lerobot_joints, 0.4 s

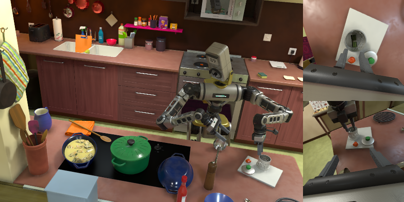R joints 41 38 -37 126 -112 62 -2, 425 -18 151, 38 80 -47, 91 -42 0, 90. L joints 85 35 -76 93 -109 103 114, 512 180 104, 19 16 -97, 85 -52 8, 33. Torso joints 431. Base. Camera 1884 -538 1131, -89 3 -46, 0 100 6
{"right_j1.pos": 40.7, "right_j2.pos": 37.7, "right_j3.pos": -36.9, "right_j4.pos": 126.5, "right_j5.pos": -112.5, "right_j6.pos": 61.7, "right_j7.pos": -1.5, "right_grip.pos": 82, "left_j1.pos": 84.7, "left_j2.pos": 34.6, "left_j3.pos": -76.2, "left_j4.pos": 93.4, "left_j5.pos": -108.6, "left_j6.pos": 102.7, "left_j7.pos": 113.8, "left_grip.pos": 30, "t1.pos": 430.7, "forward.pos": 0.0, "left.pos": 0.0, "turn_left.pos": 0.0}

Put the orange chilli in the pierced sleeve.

{"right_j1.pos": 40.7, "right_j2.pos": 37.7, "right_j3.pos": -36.9, "right_j4.pos": 126.5, "right_j5.pos": -112.5, "right_j6.pos": 61.7, "right_j7.pos": -1.5, "right_grip.pos": 82, "left_j1.pos": 86.1, "left_j2.pos": 33.6, "left_j3.pos": -82.9, "left_j4.pos": 108.5, "left_j5.pos": -120.1, "left_j6.pos": 102.0, "left_j7.pos": 107.7, "left_grip.pos": 30, "t1.pos": 430.7, "forward.pos": 0.1, "left.pos": 0.0, "turn_left.pos": 0.0}
